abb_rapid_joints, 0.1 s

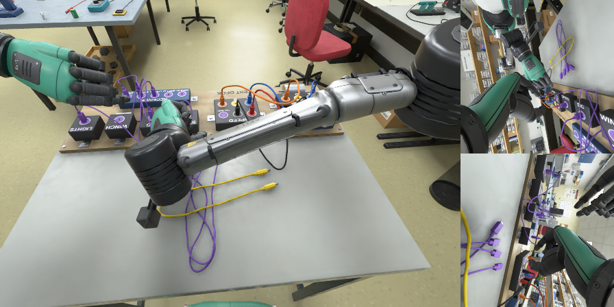R joints 104 9 -103 115 25 -92 40, 482 76 89, 68 -47 -57, 59 81 3, 13, tips 15 27 124, 15 67 126, 6 44 74, -10 40 66, -22 39 60. L joints 67 77 -48 105 141 -68 -129, 492 211 172, 60 -54 -60, 65 76 -4, 13, tips 15 -27 124, 15 -67 125, 6 -43 74, -10 -41 66, -21 -39 60. Torso joints 197. Base. Head 0 40. Camera 163 -1 398, 64 0 -77, 0 -100 0
T_ROB_R: MoveAbsJ [104.5,8.8,-103.1,115.1,25.3,-92.0,39.5], vmax, fine, tool0;
T_ROB_R: g_MoveTo 12.8;
T_ROB_R: Set_thumb [15.0,27.3,124.0];
T_ROB_R: Set_index [15.2,66.6,125.9];
T_ROB_R: Set_middle [6.4,43.7,73.8];
T_ROB_R: Set_ring [-9.6,40.5,65.7];
T_ROB_R: Set_little [-21.7,38.7,59.7];
T_ROB_L: MoveAbsJ [66.9,77.3,-48.1,105.4,141.0,-68.5,-129.5], vmax, fine, tool0;
T_ROB_L: g_MoveTo 12.9;
T_ROB_L: Set_thumb [15.4,-27.2,124.3];
T_ROB_L: Set_index [14.9,-66.8,125.5];
T_ROB_L: Set_middle [6.5,-43.4,74.0];
T_ROB_L: Set_ring [-9.7,-40.6,66.4];
T_ROB_L: Set_little [-21.2,-39.3,59.7];
Set_torso [197.0];
Set_base [0.0,0.0,0.0];
Set_head [0.0,39.9];

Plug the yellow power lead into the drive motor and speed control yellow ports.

T_ROB_R: MoveAbsJ [104.5,8.7,-103.1,115.0,25.3,-92.0,39.5], vmax, fine, tool0;
T_ROB_R: Set_thumb [15.3,26.8,124.1];
T_ROB_R: Set_index [15.2,66.8,125.4];
T_ROB_R: Set_middle [6.2,43.8,73.3];
T_ROB_R: Set_little [-21.5,38.6,59.7];
T_ROB_L: MoveAbsJ [66.8,77.3,-48.1,105.4,141.1,-68.5,-129.6], vmax, fine, tool0;
T_ROB_L: g_MoveTo 12.5;
T_ROB_L: Set_thumb [15.4,-27.4,124.3];
T_ROB_L: Set_index [15.5,-67.0,125.5];
T_ROB_L: Set_middle [6.4,-44.1,73.8];
T_ROB_L: Set_little [-21.0,-39.3,59.8];
Set_base [-25.2,23.1,-5.8];
Set_head [0.2,39.8];
